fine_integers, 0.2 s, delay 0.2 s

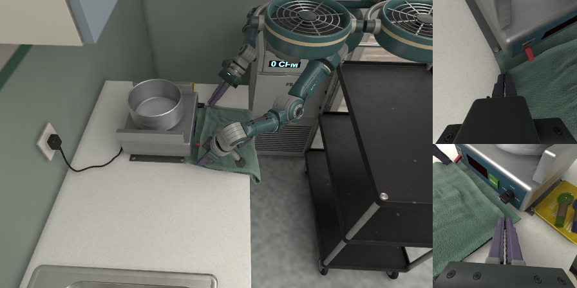R 405 194 942, 57 50 -65, 67 -75 1, 3. L 424 474 933, 45 -17 -87, -40 -92 -2, 3. Camera 338 1072 1796, 4 -62 -79, -100 -5 0
40492,19416,94197,-24473,-9379,-11214,282,42382,47426,93254,29030,-6080,7604,259

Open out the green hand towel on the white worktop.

40350,19451,94405,-24376,-9526,-11174,558,42138,47304,93523,29006,-6083,7798,455
